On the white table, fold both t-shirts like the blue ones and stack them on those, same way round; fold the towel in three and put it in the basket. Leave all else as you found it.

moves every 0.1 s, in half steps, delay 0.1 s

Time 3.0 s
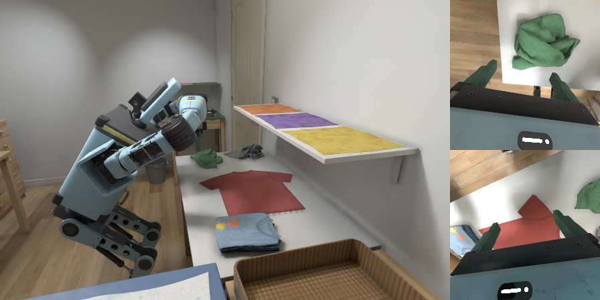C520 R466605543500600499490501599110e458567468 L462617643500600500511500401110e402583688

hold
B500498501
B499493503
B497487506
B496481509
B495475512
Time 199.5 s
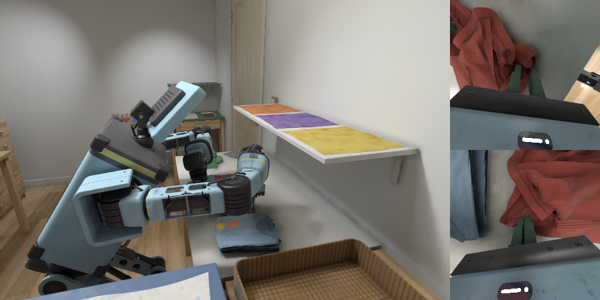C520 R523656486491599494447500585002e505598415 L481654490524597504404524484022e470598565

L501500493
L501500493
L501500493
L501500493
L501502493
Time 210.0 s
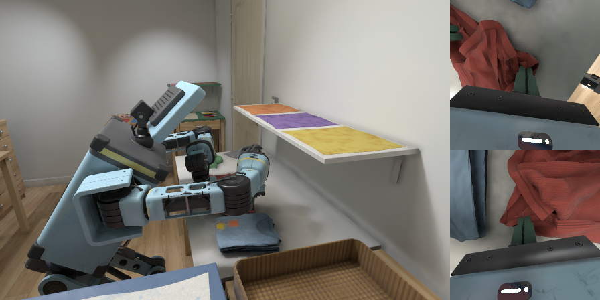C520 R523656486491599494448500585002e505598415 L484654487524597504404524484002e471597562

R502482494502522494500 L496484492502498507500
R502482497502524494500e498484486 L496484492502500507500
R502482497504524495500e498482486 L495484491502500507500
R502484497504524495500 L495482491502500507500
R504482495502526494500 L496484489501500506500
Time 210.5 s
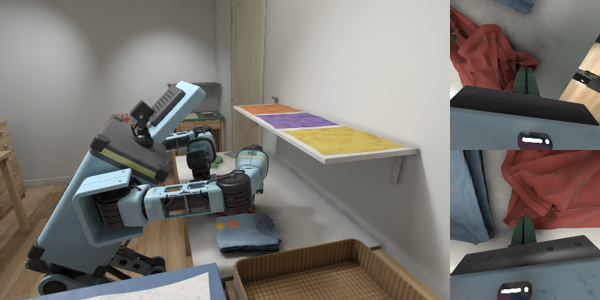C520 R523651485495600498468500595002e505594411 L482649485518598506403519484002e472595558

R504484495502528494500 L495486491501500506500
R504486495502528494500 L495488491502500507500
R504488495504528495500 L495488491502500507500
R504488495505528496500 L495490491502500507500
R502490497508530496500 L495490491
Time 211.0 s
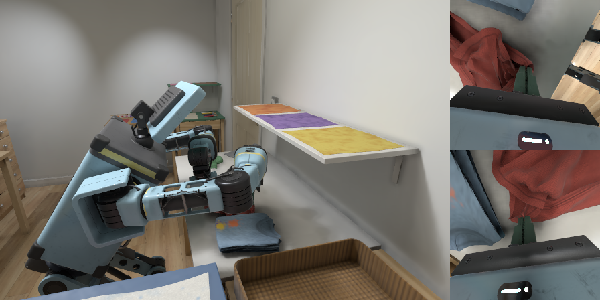C520 R524647484500600501494499600002e504592407 L481646482512599508402513484002e473594555

R502490497508530496500 L495490491502500504500
R505490496508530496500 L495490491502498504500
R507490498508530496500 L495492491501498506500
R505490496508532496500 L493492489501500506500
R505490496508532496500 L493492489501500506500
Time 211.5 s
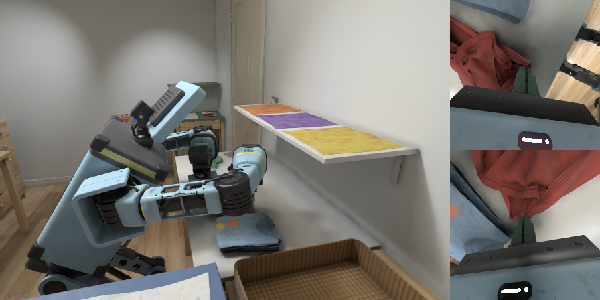C520 R525645483506600508522491597002e503591403 L479643479507599509402509483002e474592551

R508490496508530496500e495488484 L495492491502500504500
R508492496506530495500 L495492491502500504500
R508492496506530495500 L495494491501500506500
R507494498508530496500 L493494492501500506500
R507492498508530496500 L493494492502498504500
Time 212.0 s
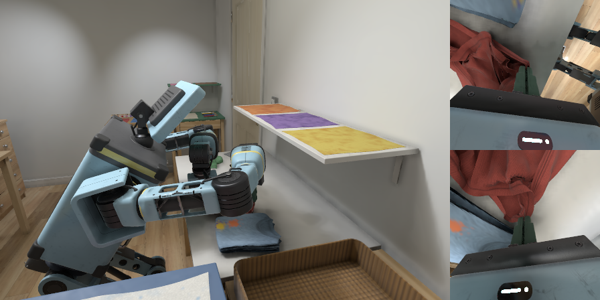C520 R527642482513598512549483585002e503589399 L478641477502599510401504483002e474592548

R507492498508530496500 L493494489502498504500
R508492496508530496500 L493494489501500506500
R510494497508530496500 L493494492
R510494497508528496500 L495496494500500503500
R508496499506528495500 L495496494501500506500e499488494
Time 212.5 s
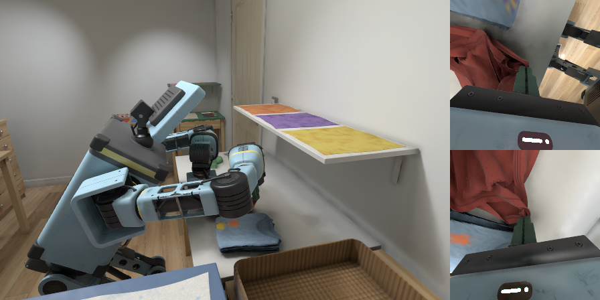C520 R530640481521597515570474566002e502588397 L476639474499599511401501483002e474591545

R507496498508528496500 L493498492501500506500e497482490
R508496496507526498500 L493498492502500504500e497482490
R510496497505524496500e498490499 L495498494502500504500e496484492
R508498499505524496500 L495498496e498488496
R508498499505524496500 L495498496500498503500
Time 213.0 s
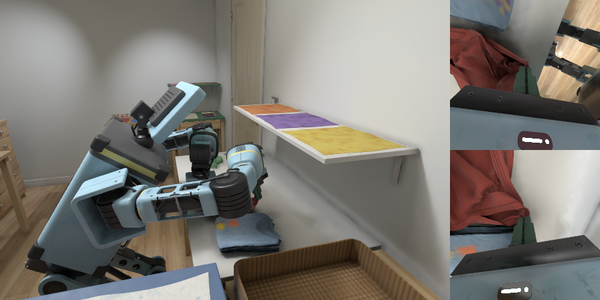C520 R532639480528595515583468545002e502586396 L474639472495599513402497483002e474587543

R507502498507522498500 L494500495499498504500
R507500498505518496500 L495500494499500504500
R504498498504512498500
hold
hold
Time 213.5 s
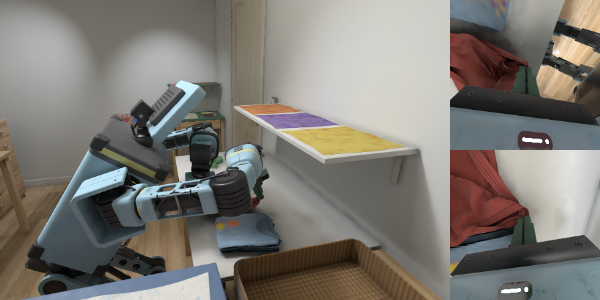C520 R534639480533593514589465529002e501586396 L473639471492599512402494482002e474587542

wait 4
R502500501500502500500 L497498500
R502496504501504498500 L494496501502500501500
R504494505502506497500 L492494504
R504492505504506495500 L490492503500500503500
R504492505504506495500 L490492503
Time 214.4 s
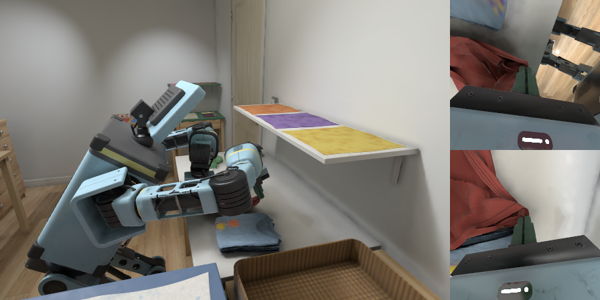C520 R534638481535593514589463526002e501586396 L472638472491599513402494482002e474587542

R504492505502506497500 L490494503
R504492505502506497500 L490494503499498502500
R504494505502506497500 L490494503
R504494505504508495500 L490494503500500503500
R505494504505508496500 L492494501
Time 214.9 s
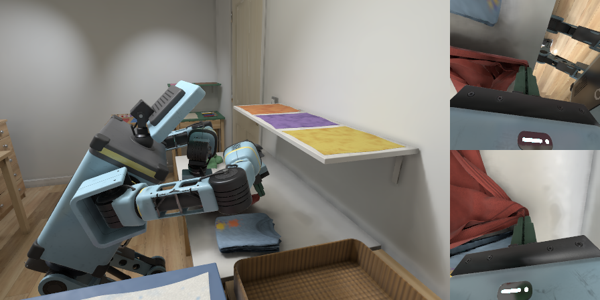C520 R535636482539591515589459520002e501585398 L469636472490599512402492482002e474586543

R505492504504506498500 L492492501500500503500
R506492505502506497500 L490492503
R505492506504506495500 L490494503499500502500
R505494504504506495500 L490494503499500502500
R503496502502506497500 L493496502500500503500
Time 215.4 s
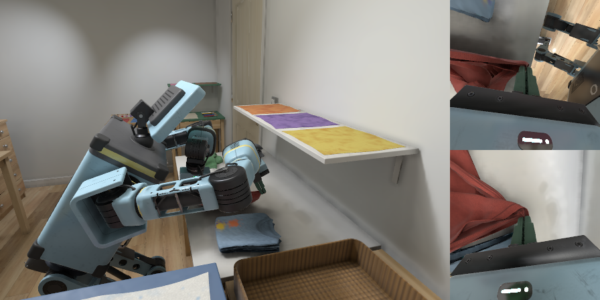C520 R536634484542589516589456513002e501584398 L467634473488599512402490482002e473585544

hold
hold
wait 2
R501500498 L500502497
R503508492 L502508494
R505516486 L506516489501500498500
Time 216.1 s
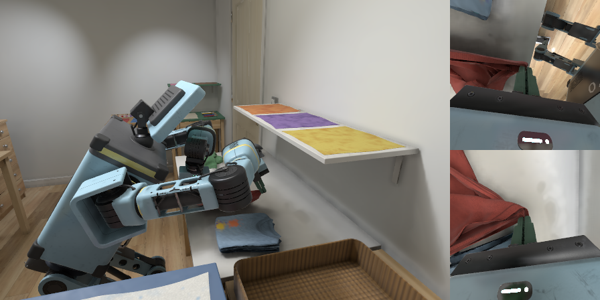C520 R537634484544589515588455511002e501584398 L466634473487598513402490482002e474586543

R507522485 L507522485
R505526484501500498500 L508524483501500498500
R507526485 L508526486501502498500
R508526486503500500500 L507528488502502497500
R509530489503500500500 L507528491
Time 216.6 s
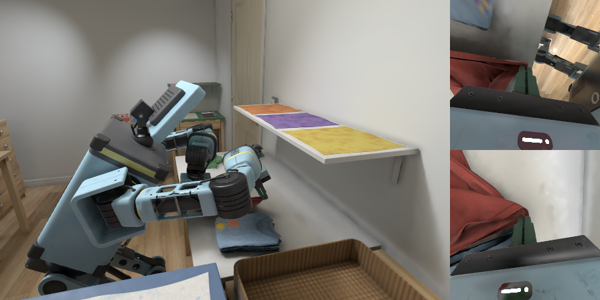C520 R538640479544588516588454511002e501588394 L468640469489598514402492482002e475589538

R509530489 L509528492501500498500
R509530492 L509530495502500497500
R509530495e501512498 L506530495502500494500e501506488
R508528496500500503500e502508504 L508530496501502493500e501502493
R507528498 L507528498499502494500
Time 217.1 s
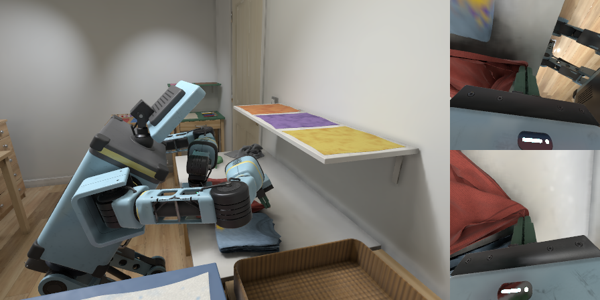C520 R541649477544588517588454511002e502592392 L471649467493598516402496482002e475591536

R508526499500500503500 L507526498501500496500
R508524499 L506524499501500496500
L503514500
R502504501
L500500500
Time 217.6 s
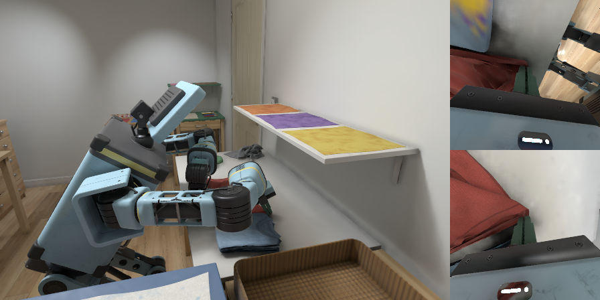C520 R542654477542589517589456511002e502595392 L472654467497598517401500483002e475593535

hold
R501500498
L500498500500500500515
L500488500
L500474503498502499516
L502456507497502498500
